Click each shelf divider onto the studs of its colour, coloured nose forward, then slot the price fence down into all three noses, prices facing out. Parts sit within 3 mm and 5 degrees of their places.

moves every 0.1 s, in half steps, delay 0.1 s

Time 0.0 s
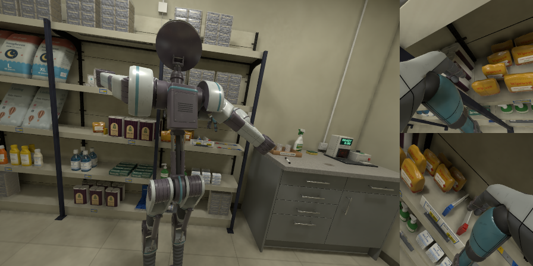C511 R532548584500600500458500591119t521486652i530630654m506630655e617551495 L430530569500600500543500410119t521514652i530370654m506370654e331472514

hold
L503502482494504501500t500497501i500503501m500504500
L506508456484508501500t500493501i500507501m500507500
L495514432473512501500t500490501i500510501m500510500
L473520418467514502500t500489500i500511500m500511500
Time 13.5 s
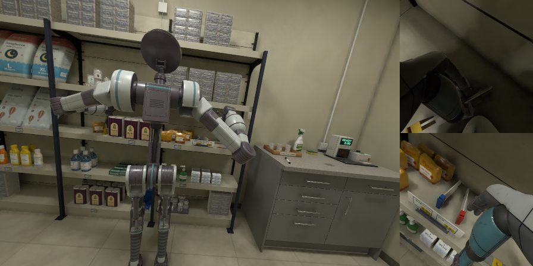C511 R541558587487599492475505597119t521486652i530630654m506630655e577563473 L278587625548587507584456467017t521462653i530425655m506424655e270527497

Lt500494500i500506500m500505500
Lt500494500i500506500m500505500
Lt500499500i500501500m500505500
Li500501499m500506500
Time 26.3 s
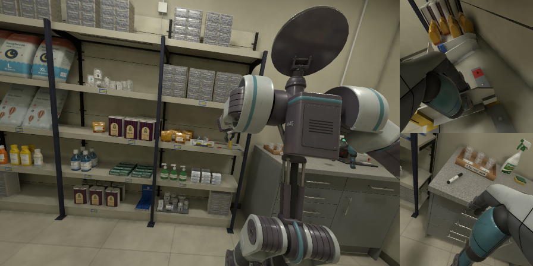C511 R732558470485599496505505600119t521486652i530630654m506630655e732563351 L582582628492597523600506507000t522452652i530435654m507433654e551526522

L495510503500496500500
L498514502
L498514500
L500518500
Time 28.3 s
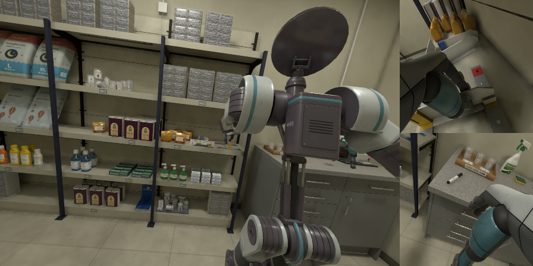C511 R732558470485599496505504600119t521486652i530630654m506630655e732563351 L581586629491597523599507511000t521452652i530435654m502433654e555528522

Lt502486495i499509496m502504498
Lt500501500i500499500m499500500
L498504502m499499500
Li500499500
L500502500t500499500m500499500
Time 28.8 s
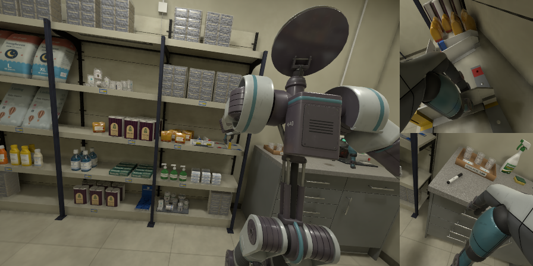C511 R732558470485599496505504600119t521486652i530630654m506630655e732563351 L580586629491597523599507511001t521455653i530433655m501432654e555527522

L496486501498508498500t501501499i500497499m500497499e467494504
L489468504500520492500t501506500i500491500m501492500e430496505
L476460508499536486500t501511500i500487499m502490500e392502500
L468464508497548481500t501514500i500487500m502489500e375504493
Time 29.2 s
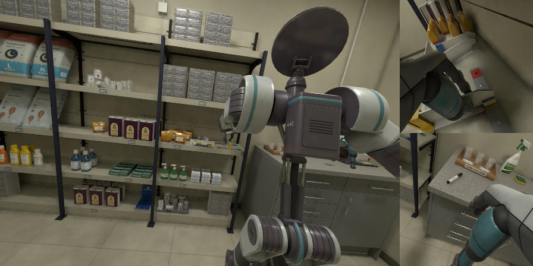C511 R732558470485599496505505600119t521486652i530630654m506630655e732563351 L580583630494597523600505504007t521457652i530430654m502429654e549527523

L462476507495558483500t500511500i500492500m502492500
L462484507493562484500t500506500i500496501m502496500
L460494505492562486500
L461500503494562489500t499499500m502500500
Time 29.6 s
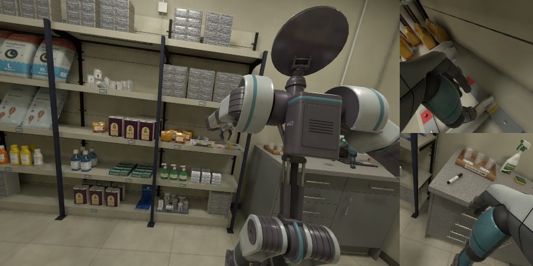C511 R732558470485599496505504600119t521486652i530630654m506630655e731563351 L574577631513597518594494467034t522472653i530418654m504417654e524527520

L455502500498564491500t496494500e400500471
L448500496499564496500t491489499e402496469
L440500493498564498500t488485499e410496469
L451508493498566500500e428500470
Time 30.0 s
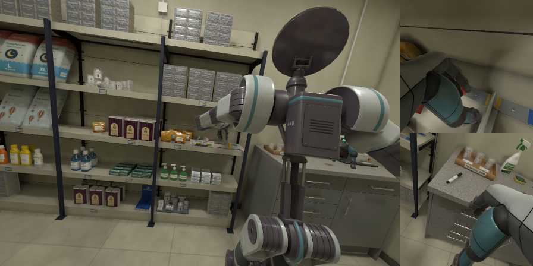C511 R733558470485599496505504600119t521486652i530630654m506630655e732563351 L567577631523597507571488430035t523473654i530417655m506417654e505527515

L454506497499564504500t500497500e438494474
L458506498501564506500t501500500e448492476
L458506498503564507500e453494477
L454500497505562507500e459492480
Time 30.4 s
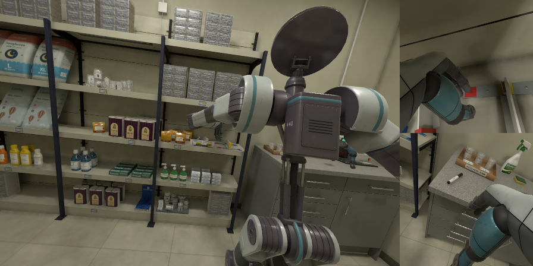C511 R732558470485599496505505600119t521486652i530630654m506630655e732563351 L557579630520598495533488406029t521466653i530417655m506417654e492526510

L450502495506562509500e463494481
L450502495508562510500e467494482
L452498497510562510500e470494484
L452498497512560510500e474496485
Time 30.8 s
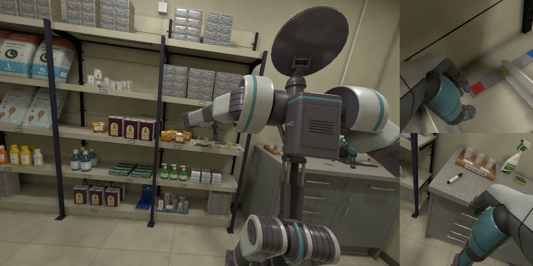C511 R732558470485599496505504600119t521486652i530630654m506630655e732563351 L547578629510599492490493401029t522467653i530417655m506417654e485524506

L454498497514560511500e476500485
L450494497515560509500e478500486
L450498497515560507500e484502489
L450496497517558507500
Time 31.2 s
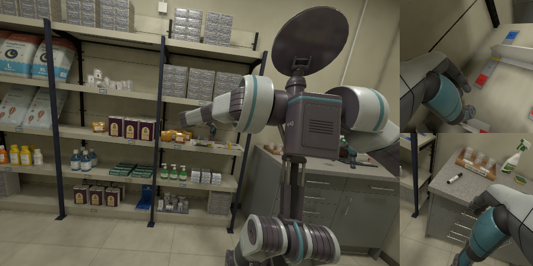C511 R732558470485599496505505600119t521486652i530630654m506630655e732563351 L536578628499600499449499414029t522467653i530417655m506417654e480524503

L452492497517554505500
L456496496516550503500
L466498498514542503500
L476498499510530502500
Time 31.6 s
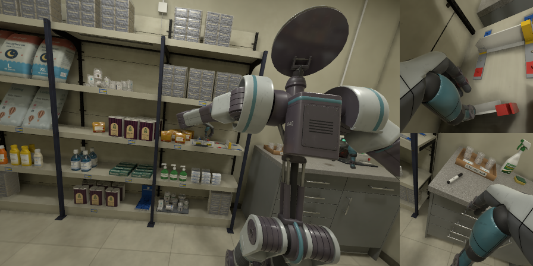C511 R732558470485599496505505600119t521486652i530630654m506630655e732563351 L526576628497599512419505441029t522467653i530417655m506417654e477525501

L487498502506516501500
hold
hold
hold
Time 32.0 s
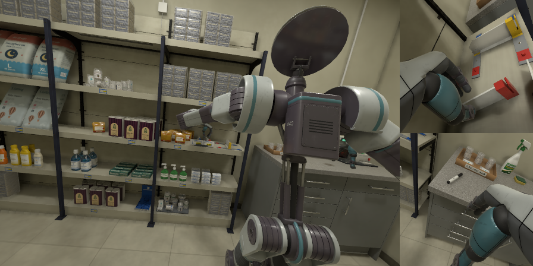C511 R732558470485599496505505600119t521486652i530630654m506630655e732563351 L523576628499598517412507454029t522467653i530417655m506417654e478526501

L509512506500510500500
L516526511500518498500t500498500i500502500
L516538511500516498500t500495500i500506500m500504501
L511540508500508500500
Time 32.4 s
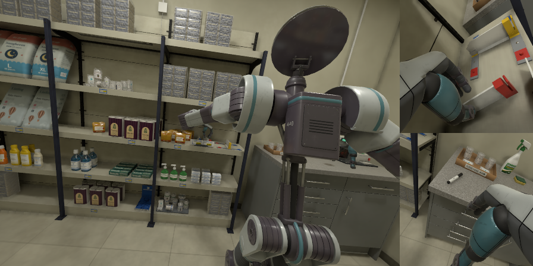C511 R732558470485599496505505600119t521486652i530630654m506630655e732563351 L525578629500598517409508459029t522467653i530417655m506417654e482527503

L504532503t500496500i500506500m500505500
L500524500t500496500i500506500m500506500
Lt499496500i500506500m500506500
L500506500t499496500i500506500m500505500
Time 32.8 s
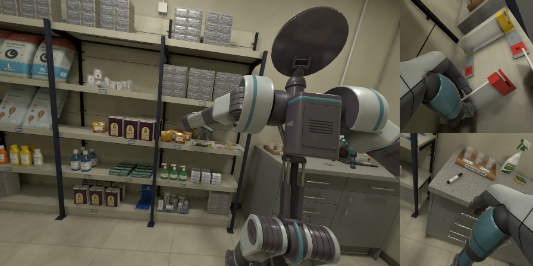C511 R732558470485599496505505600119t521486652i530630654m506630655e732563351 L526585630501598517408508463017t522461653i530425655m506423655e486529505

L500502500500502500500t500496500i500506500m500506500
L500502500t500495500i500506500m500506500
Lt500495500i500506500m500506500
Lt500495500m500506500
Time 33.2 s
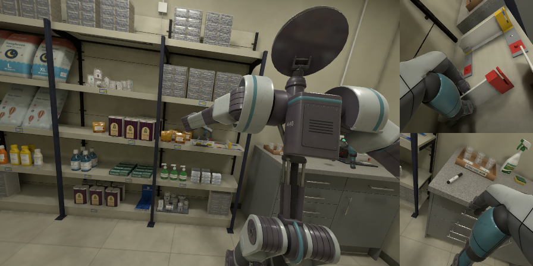C511 R732558470485599496505505600119t521486652i530630654m506630655e732563351 L526586630501599517407508463005t521457653i530432655m506430655e486529505

Lt501491497i500507497m500503498
Lt503471488i499520491m500509495
Lt507455475i498531483m501514491
Lt508451471i497534480m501517490
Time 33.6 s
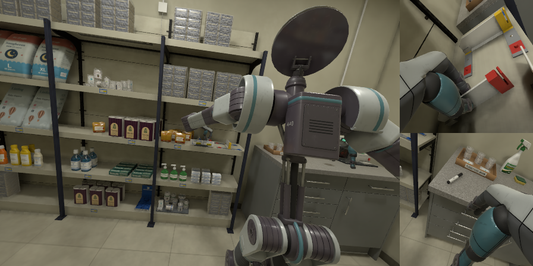C511 R732558470485599496505505600119t521486652i530630654m506630655e732563351 L526586630501599517407508463000t522454653i531435655m506433654e486529505

L502496500t508451471i496535480m501518490
L511486496500502500500
L524476492500506500500
L543476486500512498500e499490504
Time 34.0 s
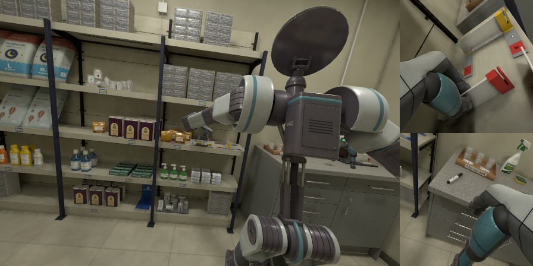C511 R732558470485599496505505600119t521486652i530630654m506630655e732563351 L527585630501598517407508464000t522452652i530435655m509433654e486529505

L563480479500518498500
L580486474498524498500
L587488472498526498500i498536479m497520489
L580494474498522500500
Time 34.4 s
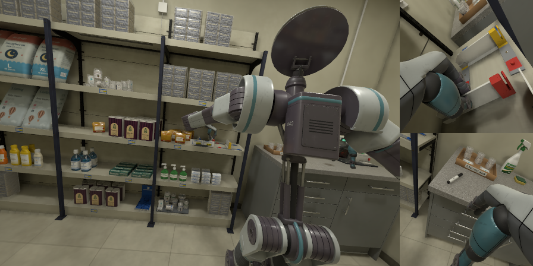C511 R732558470485599496505505600119t521486652i530630654m506630655e732563351 L539581626504598517403509475000t520451652i530435655m510433655e487528506

L567500478500518500500
L552506481500514500500
L537512487500510502500t514453473i498535480m499521488e513502507
L520508494e507496505
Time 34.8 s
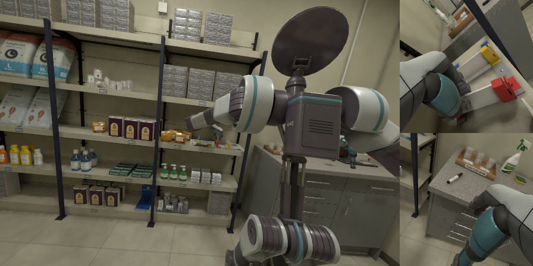C511 R732558470485599496505505600119t521486652i530630654m506630655e732563351 L554581621507598516401509489000t517451652i530436655m508432656e492530508

Lt515453472i498534480m500522487
hold
hold
L500498498494492491500
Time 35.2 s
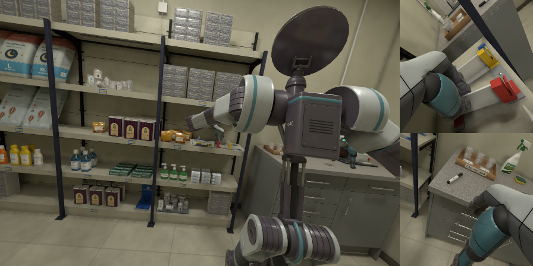C511 R732558470485599496505505600119t521486652i530630654m506630655e732563351 L556581620506599515401507491000t517451652i530437654m504432656e493530509

L499494496489484482500
L497494495489480482500
L499492496491482484500t517452472
L503494496496490489500
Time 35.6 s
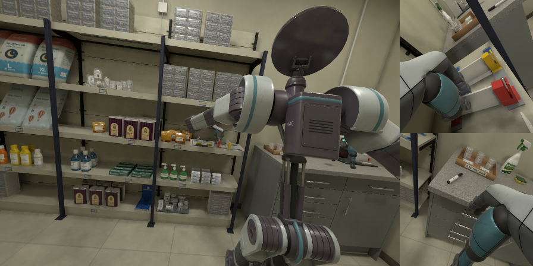C511 R732558470485599496505505600119t521486652i530630654m506630655e732563351 L556581620513599510403515482000t516452652i530437654m503432656e492532507

L502496498
L500500500500498498500
hold
L498502500498500500500
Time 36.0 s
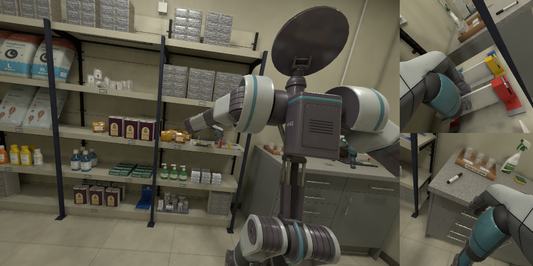C511 R732558470485599496505505600119t521486652i530630654m506630655e732563351 L557580619518598509405519477000t517452652i530437654m503433655e490533506

L499502504494506501500
L499502506492512500500
L501508504494510501500
L502512502
